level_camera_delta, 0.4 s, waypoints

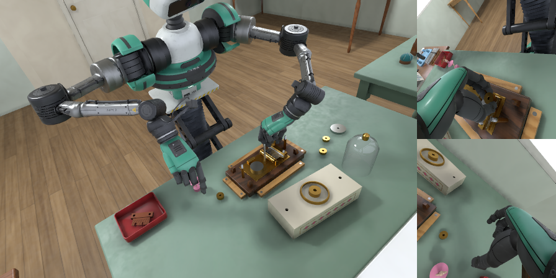R -127 526 457, -1 100 0, 57 1 -82, 54, tips 15 0 125, 15 94 125, 6 43 74, -10 40 66, -22 39 60. L 127 610 663, 0 100 -1, 100 0 -7, 14, tips 19 -31 124, 24 -62 125, 5 -59 124, -10 -43 56, -22 -41 51. Base. Camera 674, -11 64 76, 99 16 0

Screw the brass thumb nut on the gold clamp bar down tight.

R500499501500500500499t500500500i500500500m500500499r500500499l500500500 L500499501500483500486t494475490i498514495m501508496r500500500l500500500 B500500500
